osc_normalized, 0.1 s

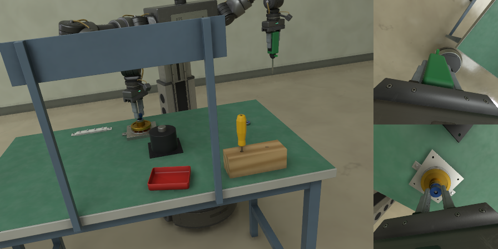R 371 -433 87, 0 0 -100, 53 -85 0, 26. L 396 317 254, 0 0 -100, 0 -100 0, 42. Base. Camera 1593 -835 575, -81 42 -41, 49 86 -10

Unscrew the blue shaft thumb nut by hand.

[0.000, 0.002, 0.001, -0.001, 0.000, 0.312, 0.70, 0.000, 0.000, 0.000, 0.000, 0.000, 0.000, 0.45, 0.000, 0.000, 0.000]
